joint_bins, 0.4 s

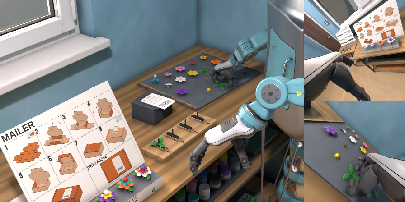R joints -53 32 21 110 -1 -39 74, 157 -532 4, 0 0 -100, 61 -79 0, 17, tips 17 24 106, 17 69 108, 7 44 74. L joints 39 98 -42 129 68 -47 37, 408 387 293, 0 0 -100, -99 12 0, 96, tips 15 12 123, 21 -106 124, 4 -106 125. Torso joints 331. Base. Camera 654 1257 971, -9 -87 -49, -99 13 -4

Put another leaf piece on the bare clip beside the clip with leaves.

128 128 128 128 128 128 128 23 129 132 128 129 122 128 128 128 128 128 128 128 128 128 128 128 255 128 128 128 128 128 128 128 128 128 128 128 128 128
